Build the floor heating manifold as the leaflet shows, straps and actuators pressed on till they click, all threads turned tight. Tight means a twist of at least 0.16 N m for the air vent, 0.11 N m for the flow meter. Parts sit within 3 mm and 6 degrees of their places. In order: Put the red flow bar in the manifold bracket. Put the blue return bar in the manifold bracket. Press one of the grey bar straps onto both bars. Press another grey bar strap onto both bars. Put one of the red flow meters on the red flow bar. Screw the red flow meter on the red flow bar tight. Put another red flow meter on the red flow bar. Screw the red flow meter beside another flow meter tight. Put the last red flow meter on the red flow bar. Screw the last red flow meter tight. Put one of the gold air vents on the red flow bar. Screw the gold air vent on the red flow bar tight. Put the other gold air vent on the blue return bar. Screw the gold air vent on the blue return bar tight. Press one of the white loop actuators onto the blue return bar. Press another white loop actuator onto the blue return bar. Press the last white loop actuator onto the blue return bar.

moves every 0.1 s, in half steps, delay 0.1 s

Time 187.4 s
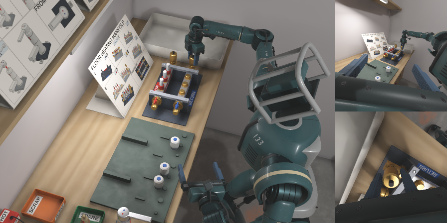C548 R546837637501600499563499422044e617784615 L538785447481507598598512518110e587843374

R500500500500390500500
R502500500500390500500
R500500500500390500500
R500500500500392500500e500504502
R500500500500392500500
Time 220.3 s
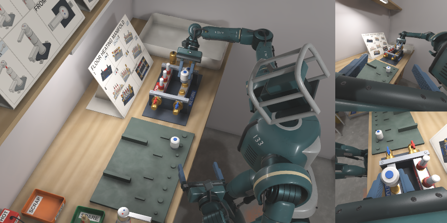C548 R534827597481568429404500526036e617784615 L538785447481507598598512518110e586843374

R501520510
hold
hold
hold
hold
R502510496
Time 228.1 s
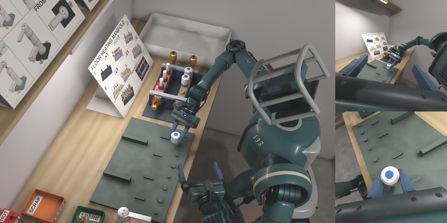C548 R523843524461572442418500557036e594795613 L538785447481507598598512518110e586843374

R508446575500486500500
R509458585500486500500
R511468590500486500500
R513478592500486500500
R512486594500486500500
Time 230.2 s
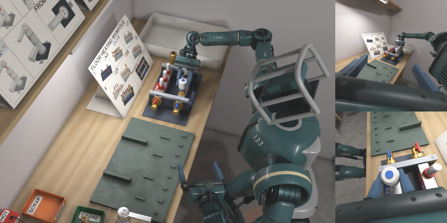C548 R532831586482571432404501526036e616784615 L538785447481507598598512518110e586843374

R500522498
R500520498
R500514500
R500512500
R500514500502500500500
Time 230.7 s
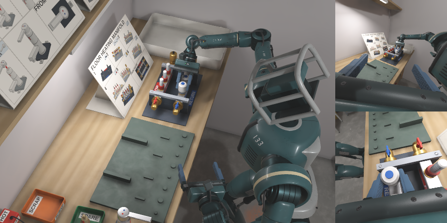C548 R532836585482571432404501526036e615784615 L538785447481507598598512518110e586843374

R500516500
R500526500
R500534500504500498500
R500540500
R500544500
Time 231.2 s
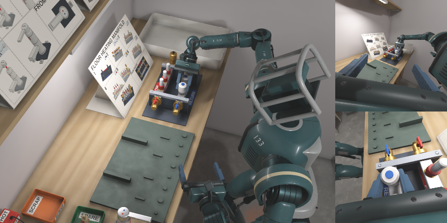C548 R532836585481571432404500527036e615784615 L539785447481507598598512518110e586843374

R500546500
R500544500
R500532500
R500516500502500496500
R500506500
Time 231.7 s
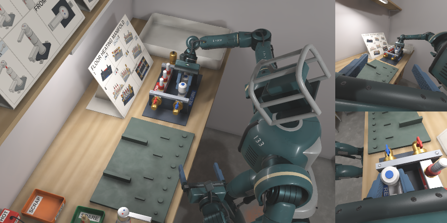C548 R532836585481571432404500526036e615784615 L539785447481507598598512518110e586843374

R500498500500500498500
R500496500
hold
hold
R500500500500500500500
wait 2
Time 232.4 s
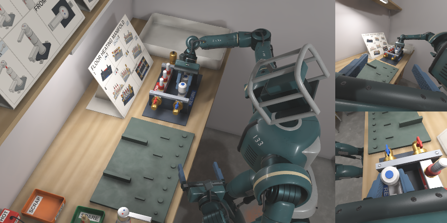C548 R532836585481571432404500526036e616784615 L538785447481507598598512518110e586843374

hold
R500500500500500500510
hold
hold
hold
R500490500
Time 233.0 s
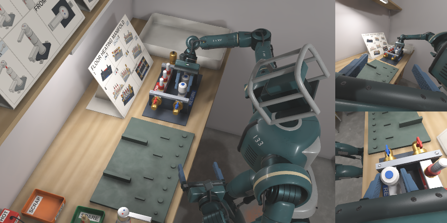C548 R532836585481571432404500527046e616784615 L538785447481507598598512518110e586843374

R500466500
R502442498
R504424496
R511414493
R526418483
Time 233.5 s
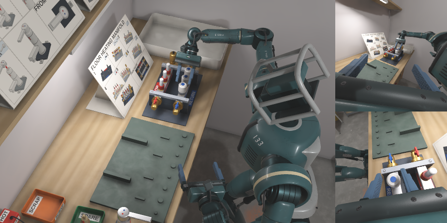C548 R533820585481571432404500527046e618782615 L538785447481507598598512518110e586843374

R541428472
R547440469
R546456469
R539468472e531498493
R530478479e521500494
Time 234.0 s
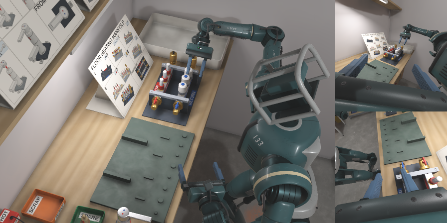C548 R544805577481571432404500526046e629779613 L538785447481507598598512518110e586843374

R515490492
R504498498500500498500
hold
hold
hold
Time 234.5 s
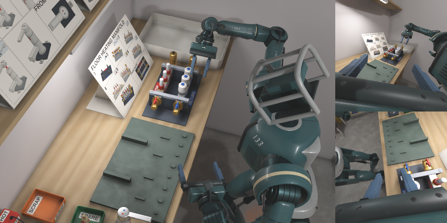C548 R546803576482571432404501527046e630779612 L538785447481507598598512518110e586843374

hold
hold
hold
hold
hold
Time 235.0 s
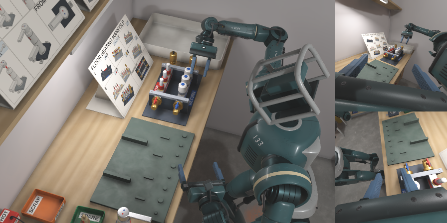C548 R546803576482571432404501526046e630779612 L538785447481507598598512518110e586843374

hold
hold
hold
hold
hold
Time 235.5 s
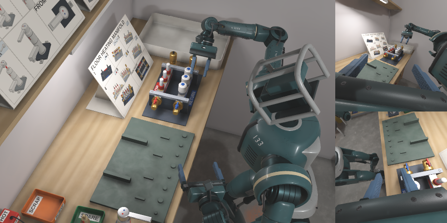C548 R546803576482571432404501526046e630779612 L538785447481507598598512518110e586843374

done
